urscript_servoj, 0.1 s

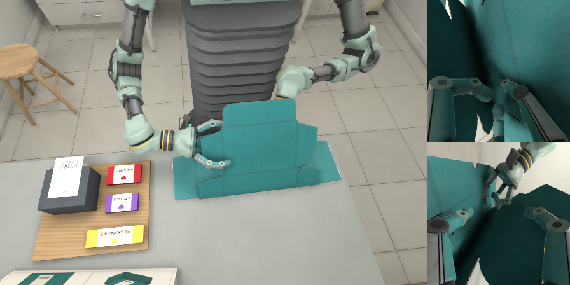R joints 7 25 -14 99 126 -83 -31, 407 -70 86, 11 98 -17, 39 12 91, 98, tips 0 -58 147, 50 29 147, -47 29 147. L joints 18 36 -68 126 5 -74 110, 415 68 17, 75 -33 -57, -65 -27 -71, 9, tips 0 0 147, 16 -9 109, -16 -10 108. Torso joints 434. Base. Camera 708 -139 697, -46 5 -89, 10 100 1
servoj([0.1199, 0.4412, -0.2382, 1.7253, 2.2016, -1.4405, -0.5352]) # right
rq_move(80) # right
set_thumb([0.000, -0.058, 0.147]) # right
set_index([0.050, 0.029, 0.147]) # right
set_middle([-0.047, 0.029, 0.147]) # right
servoj([0.3102, 0.6335, -1.1944, 2.1999, 0.0898, -1.2957, 1.9248]) # left
rq_move(239) # left
set_thumb([0.000, 0.000, 0.147]) # left
set_index([0.016, -0.009, 0.109]) # left
set_middle([-0.016, -0.010, 0.108]) # left
set_torso([0.434])
set_base([0.000, 0.000, 0.0000])

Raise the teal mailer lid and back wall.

servoj([0.0700, 0.4146, -0.2067, 1.7049, 2.2003, -1.4771, -0.7005]) # right
rq_move(81) # right
set_index([0.050, 0.028, 0.147]) # right
set_middle([-0.046, 0.028, 0.147]) # right
servoj([0.3042, 0.6285, -1.2040, 2.1704, 0.0688, -1.2743, 1.9258]) # left
rq_move(212) # left
set_thumb([0.000, 0.023, 0.155]) # left
set_index([0.016, -0.010, 0.109]) # left
set_base([0.000, 0.000, 0.0003])
